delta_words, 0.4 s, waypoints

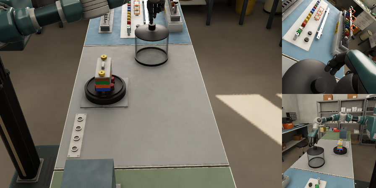R 49 618 1283, 0 100 0, 15 0 99, 47, tips 15 16 124, 24 77 126, 6 78 125, -9 40 65, -22 39 59. Base. Camera 832, 0 65 76, 100 0 0

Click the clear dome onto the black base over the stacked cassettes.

R down 4 tipaway 0 open 1t500500500i500500500m500500500r500500500l500500499 B500500500
